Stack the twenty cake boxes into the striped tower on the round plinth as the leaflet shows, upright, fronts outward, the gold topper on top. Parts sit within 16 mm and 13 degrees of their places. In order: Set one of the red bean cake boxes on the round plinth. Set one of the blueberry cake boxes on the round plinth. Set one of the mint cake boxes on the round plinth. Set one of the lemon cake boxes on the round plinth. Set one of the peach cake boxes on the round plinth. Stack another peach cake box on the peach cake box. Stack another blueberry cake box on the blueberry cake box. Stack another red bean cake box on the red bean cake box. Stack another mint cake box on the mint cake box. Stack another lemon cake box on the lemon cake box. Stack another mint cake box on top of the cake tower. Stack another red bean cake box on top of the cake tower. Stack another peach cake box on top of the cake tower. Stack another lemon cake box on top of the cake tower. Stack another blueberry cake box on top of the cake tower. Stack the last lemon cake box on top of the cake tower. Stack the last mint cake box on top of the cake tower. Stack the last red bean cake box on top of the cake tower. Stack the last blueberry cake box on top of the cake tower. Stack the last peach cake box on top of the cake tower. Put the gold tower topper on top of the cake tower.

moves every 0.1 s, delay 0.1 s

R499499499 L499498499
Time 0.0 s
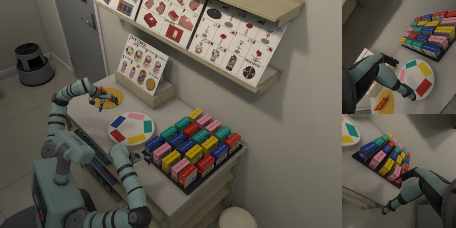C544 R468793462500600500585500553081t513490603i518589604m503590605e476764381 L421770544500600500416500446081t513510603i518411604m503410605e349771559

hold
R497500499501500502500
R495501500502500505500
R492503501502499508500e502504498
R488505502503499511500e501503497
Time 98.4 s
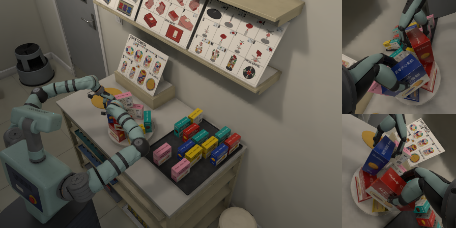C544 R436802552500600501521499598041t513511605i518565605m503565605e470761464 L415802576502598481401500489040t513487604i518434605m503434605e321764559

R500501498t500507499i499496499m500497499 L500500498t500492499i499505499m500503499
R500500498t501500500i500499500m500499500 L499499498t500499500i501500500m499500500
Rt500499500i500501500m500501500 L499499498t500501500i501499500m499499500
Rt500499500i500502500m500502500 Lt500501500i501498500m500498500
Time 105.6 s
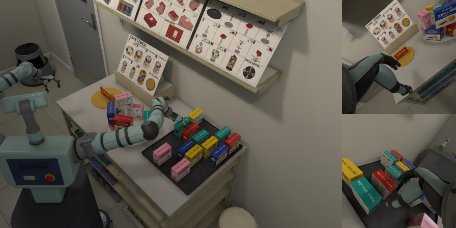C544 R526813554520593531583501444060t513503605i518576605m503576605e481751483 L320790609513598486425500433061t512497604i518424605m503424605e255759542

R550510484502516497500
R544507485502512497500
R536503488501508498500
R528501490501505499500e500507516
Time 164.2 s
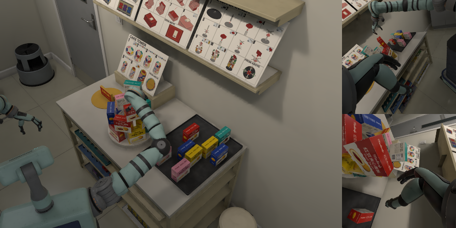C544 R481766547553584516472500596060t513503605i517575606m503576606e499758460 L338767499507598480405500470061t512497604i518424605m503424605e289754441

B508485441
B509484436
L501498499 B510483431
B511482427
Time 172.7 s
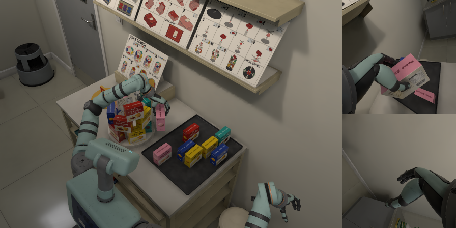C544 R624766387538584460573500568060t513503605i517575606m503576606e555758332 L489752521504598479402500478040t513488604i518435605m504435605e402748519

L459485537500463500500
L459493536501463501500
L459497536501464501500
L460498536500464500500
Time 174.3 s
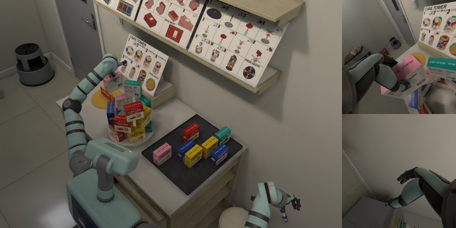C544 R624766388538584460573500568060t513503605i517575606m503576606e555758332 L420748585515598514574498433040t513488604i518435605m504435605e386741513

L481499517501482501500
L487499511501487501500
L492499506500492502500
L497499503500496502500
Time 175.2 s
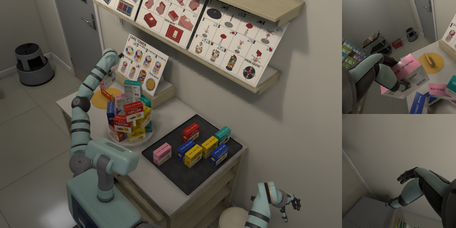C544 R624766387538584460573500568060t513503605i517575606m503576606e555758332 L413749591510598518588500452040t513488604i518435605m504435605e394741515

hold
L500499497
hold
L500498498
hold
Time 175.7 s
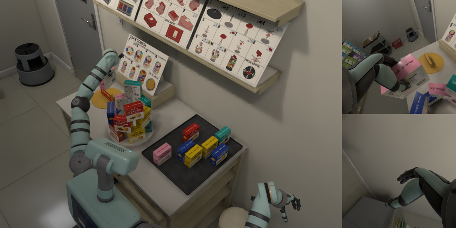C544 R624766388538584460573500568060t513503605i517575606m503576606e555758332 L413749591510598518587500452040t513488604i518435605m504435605e394741515

hold
L503499499
L507500499499501499500
L510506500
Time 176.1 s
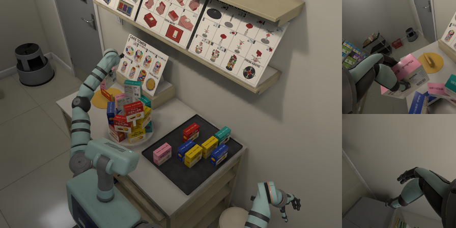C544 R624766388538584460573500568060t513503605i517575606m503576606e555758332 L415749591510598517587499451040t513488604i518435605m504435605e396741515

L510515500499501500500
L506528500
L502538499
L499540499
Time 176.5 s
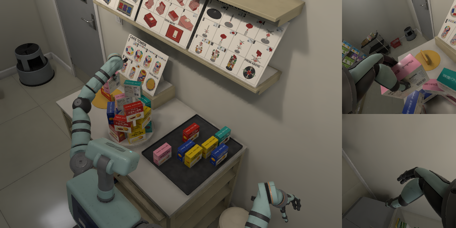C544 R624767387538584460573500568060t513503605i517575606m503576606e555758332 L418759592510598516587499450040t513488604i518435605m504435605e394744516

L499537499
L499530498
L499523498e495503500
L499516499e498502500
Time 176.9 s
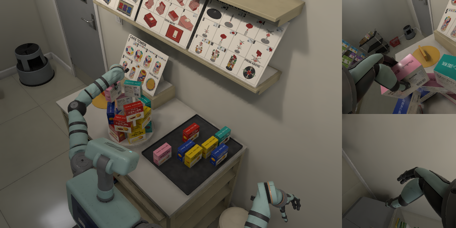C544 R624766388538584460573500568060t513503605i517575606m503576606e555758332 L418776592510598516587499450040t513488604i518435605m504435605e387749516

L499511499
L499506498
L500502498t501487498i500508499m499504499
L499500499t500496500i500503500m500501500
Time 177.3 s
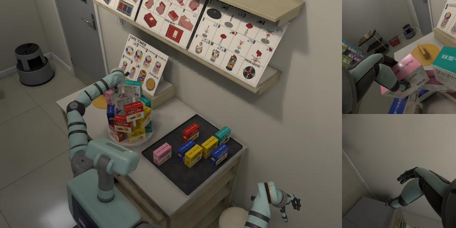C544 R624766388538584460573500568060t513503605i517575606m503576606e555758332 L418780592511598516587499450041t513488604i518435605m504435605e386750516

L499499499t500501500i500499500m500499500
Lt500501500i500499500m501499500
Lt500501500i500498500m500498500
Lt500502500i500498500m500497500
Lt500505500i500494500m500494500
L499499499t500508500i500492500m500492500
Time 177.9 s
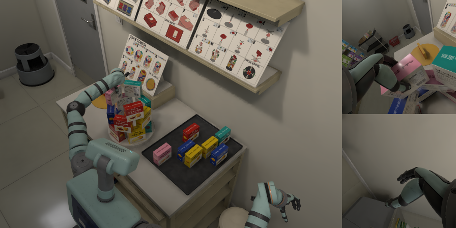C544 R624766388538584460573500568060t513503605i517575606m503576606e555758332 L418780592511598516587499450048t513492605i518431605m504430605e386750516

L499498499t500506500
L499496499
L500489499
L500479499
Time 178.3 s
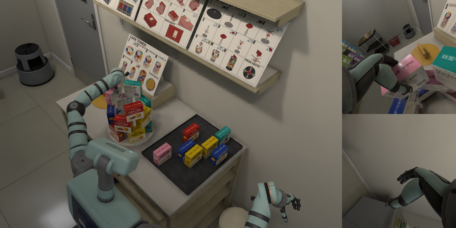C544 R624766388538584460573500568060t513503605i517575606m503576606e555758332 L418778592511598516587499450060t513497605i518425605m504424605e386750516

L499474498
L499474498
L499479499
L500486499
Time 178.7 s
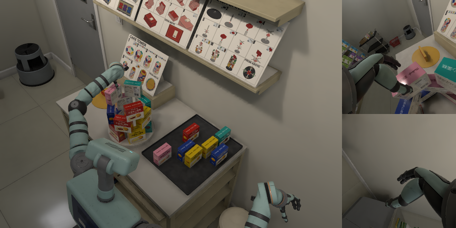C544 R624766387538584460573500568060t513503605i517575606m503576606e555758332 L418768591511598516587498450060t513498605i518425605m504424605e389747516

L500492499
L499496499t500499500
hold
hold
Li500499500
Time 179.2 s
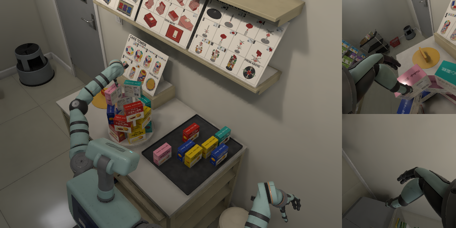C544 R624766387538584460573500568060t513503605i517575606m503576606e555758332 L418766591511598516587499450060t513497605i518425605m504424605e390746516

Lt500505500i500493499m500497500
Lt499517497i500481494m500487497
Lt500527491i500475491m500477493
Lt500528486i500476488m500471488
Lt498519487i500481488m500480490
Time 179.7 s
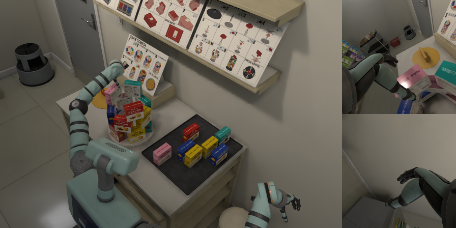C544 R624766387538584460573500568060t513503605i517575606m503576606e555758332 L418767592511598516587499450081t513521598i518401597m504403599e390746516

Lt500510492i500489492m500487492
Lm500494495
Lt501502497
Lm500498499 B500500502
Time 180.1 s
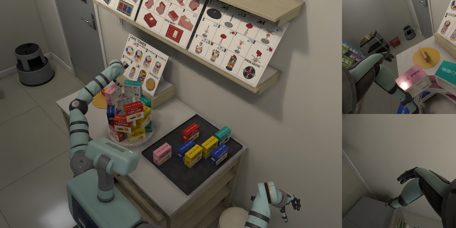C544 R624766387538584460573500568060t513503605i517575606m503576606e555758332 L418767591511598516587499450081t513530590i518390590m504391591e390746516

B501499512
B502498530
B502498545
B502497551
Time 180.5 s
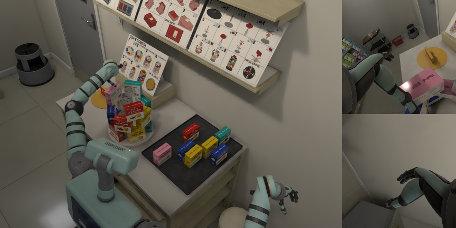C544 R625767403541584464567500574060t513503605i517575606m503576606e560758342 L403766590509598517591499458081t513531589i518390589m504389591e381746512

B502497549
B502498537
B501499519
hold
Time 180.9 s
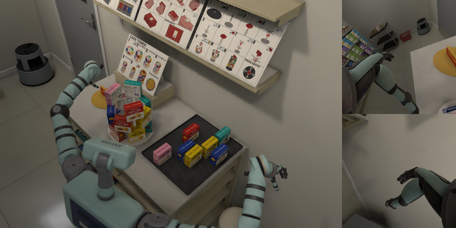C544 R623766425545584468559500581060t513503605i517575606m503576606e566758356 L382767585508598517595498468081t513531589i518390589m504389591e368746506

hold
hold
hold
hold
R496501504500498500500 L506499496500503500500t500496505i500505504m500505504
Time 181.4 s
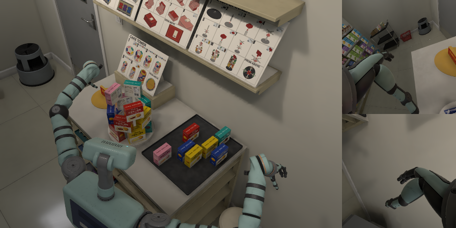C544 R623766424545584468559500581060t513503605i517575606m503576606e566758356 L382766585507598518595499468081t513531589i518390589m504389591e369746506

R492504511500496499500 L515498492500507500500t500497503i500502502m500502501
R487509521499492498500 L529498486499512501500t500492506i499506504m500504501
R482514531499488498500 L542498481498517501500t500498502i500502502m500502502
R479518538499485498500 L550498478498521501500t500496503i500505503m500503502
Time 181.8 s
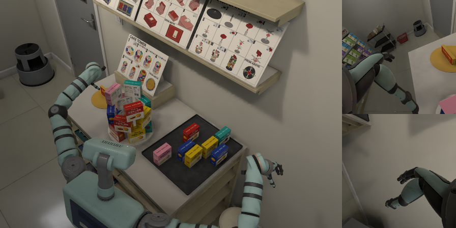C544 R619770432549582471551500586060t513503605i517575606m503576606e567760359 L392767581508598516589500455081t513526593i518394593m504393593e367746505

R477519540499484498500 L554499477498523501500t500503498i500500501m500500501
R476519540499484498500 L556499476498524501500t500499500i500503501m500501500
R476519541499484497500 L556498475498524501500t500492505i500507504m500504502
R476519541500484497500 L556498475498524501500t500501500i500501500m499500500
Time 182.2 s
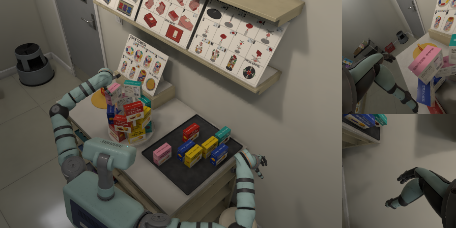C544 R609779450557580482529500596060t513503605i517575606m503576606e569767368 L416766572510599510569500427081t513526594i518397595m504394594e371745506

R476519541500484498500 L556499476498524501500t500497502i500502501m500501501
R476519540500484497500 L556499476498524501500t500505497i500495497m500498500
R476519541500484497500 L557499475498524501500i500496498
R477519540501484497500 L556500475499523501500
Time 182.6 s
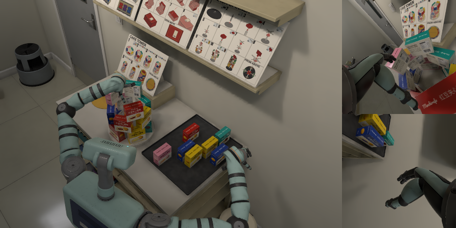C544 R599788469563577496505500600060t513503605i517575606m503576606e569774379 L441767562510599504538500408081t513524595i518398595m503395595e381745510

R477519540501484497500 L556503475499524501500
R476519540501484497500 L557512475500524502500t500501499
R476519541501484497500 L556523475500524502500
R477519541501484497500 L556534475500524501500
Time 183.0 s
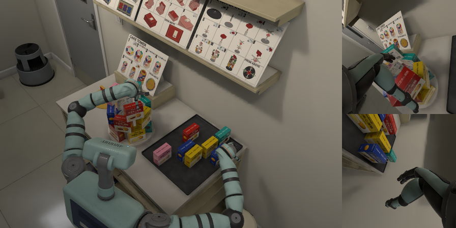C544 R589797488566574512481500598060t513503605i517575606m503576606e567782391 L466771551507600500504500400081t513527594i518395594m504394595e395749513

R477518541501484497500 L556542476500524501500
R477519541502484497500 L556546476500524501500
R477519540502484498500 L556546475501524501500
R477518539502484498500 L557546474501523501500
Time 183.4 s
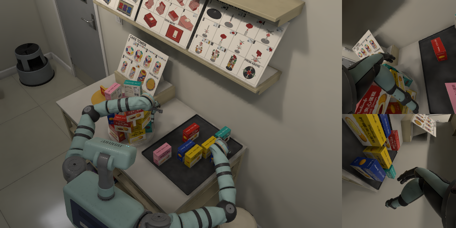C544 R580805505564572527461500592060t513503605i517575606m503576606e563787401 L488787543504600498472499404081t513527593i518395594m504394595e406758515

R478517538502485497500 L556544475501523500500
R481516534502486497500 L552540477501521500500
R483514530502488498500 L547535478501518500500
R486510523502491499500 L539528481501514499500
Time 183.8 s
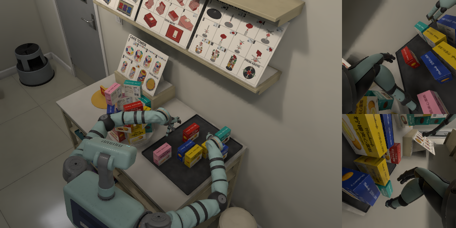C544 R569814524558569544439500579060t513503605i517575606m503576606e554791416 L515808532500600498439498421081t513527593i518395594m504394595e428773510

R489507517502493499500 L532521485502511499500
R493504511501495499500 L523513489502507499500
R495502506500497499500 L516508492501504499500
R497500502 L508503495
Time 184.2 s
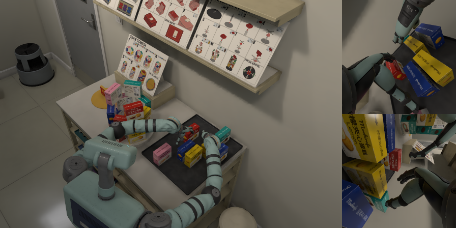C544 R565818531554567551432500573060t513503605i517575606m503576606e550792421 L528817526500600500428500430081t513527593i518395594m504394595e437778505

L502500498500501500500
hold
hold
R499498499
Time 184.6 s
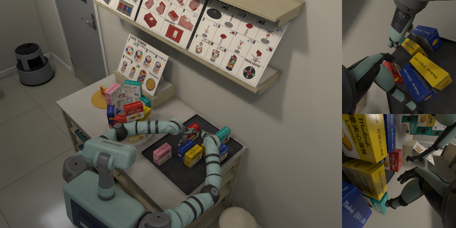C544 R565818532554567551431500573060t513503605i517575606m503576606e549792422 L530818526500600500427499431081t513527593i518395594m504394595e438778504

hold
L498498500
L497498500
hold
hold
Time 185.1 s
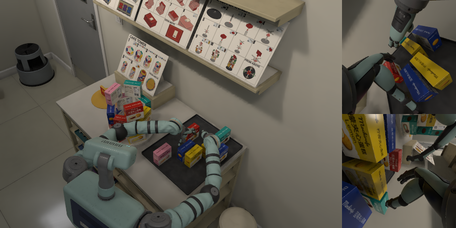C544 R565818532554567551431500573060t513503605i517575606m503576606e549792422 L530818526500600500427499431081t513527593i518395594m504394595e438778505

hold
R498504498 L499503499
R498512498501499500500 L499509499
R498521499 L499517499501500499500
R498527499t500502500i500499500m500498500 L499523498
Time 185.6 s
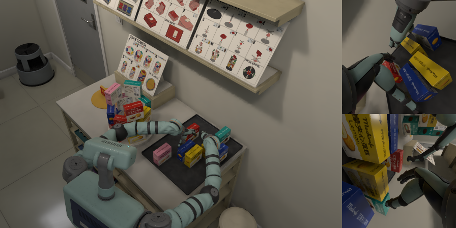C544 R565822532554567552431499572060t513503605i517575606m503576606e549795421 L530821526500600500427500431081t513527593i518395594m504394595e438781504

R497526499t500507500i500493500m500492500 L499522499
R498520498t500511500i500489500m500488500 L499518499
R498513498t500510500i500490500m500493500 L499511499
R498507498i500497500m500498499 L498506499
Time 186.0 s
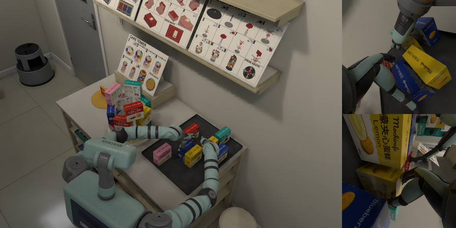C544 R565833532553567552431499572045t513510605i517568606m503567606e546799422 L530830526500600500427500431081t513527593i518395594m504394595e438785504

R498503498t501515498i500493499m500496498
Rt503525494i500485497m500491497 L499499499
R499499499t504527493i500483496
Rt504528492i500480495m501487497 Lt500498502i500503502m500503502
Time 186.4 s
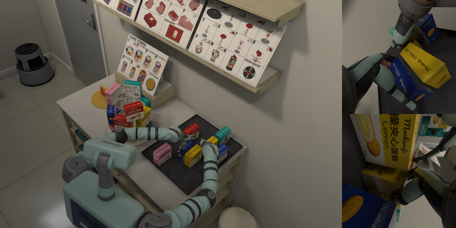C544 R565835532554567552431499572040t512514604i517566605m503567605e546800422 L530832526500600500427501431081t513527593i518395594m504394595e438786503

Rt504525493i500482496m501488498 Lt500493505i500508506m500509506
Rt503522495i500485497m500489498 Lt500488507i500512508m500512508
Rt503519496i500487498m500492499 Lt500490506m500508505
Rt503516497i499490499m500493499 Lt500500501i500501500m500505503
Rt503513498i499492499m500494499 Lt500500499i500506502m500501499
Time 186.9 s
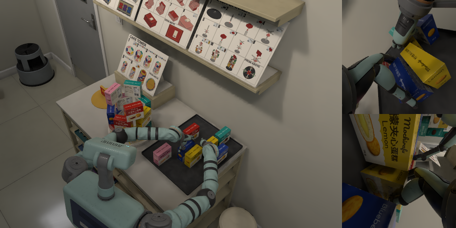C544 R565835532554567552431499572040t512513604i518565605m503566605e546800422 L530831526500600501427501431081t513521598i518402599m504403602e438786503

Rt503511498i500493499m500495499 Lt501490503i499513504m500505500
Rt503510499 Lt501478507i499519506m500508501
Rt503511499 Lt501476508i499518505m500509502
Rt503515498i500491499m500493499 Lt501475507i500520505m500511502
